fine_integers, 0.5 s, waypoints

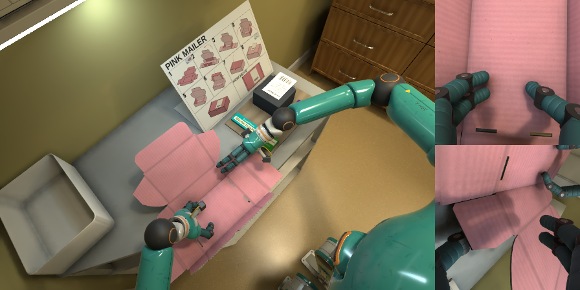R 560 25 54, 28 82 -50, -37 57 73, 79, tips 0 -48 146, 12 47 147, -12 48 147. L 482 201 22, 5 -42 -91, -100 3 -7, 44, tips 0 31 146, 12 -30 147, -12 -29 146. Base. Camera 291 210 792, 40 -25 -88, -68 -73 -10
56023,2476,5398,-2788,23823,12505,7864,0,-4828,14586,1151,4743,14719,-1152,4751,14678,48245,20135,2238,19622,-20495,5038,4381,0,3113,14555,1152,-3024,14653,-1152,-2932,14624,0,0,0

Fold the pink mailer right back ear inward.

51748,5051,8859,-2359,24450,12742,7944,0,-4864,14585,1151,4790,14717,-1152,4798,14676,48166,20119,881,19557,-20452,4881,5082,0,3139,14569,1152,-3014,14652,-1151,-4134,14925,3,-20,-2
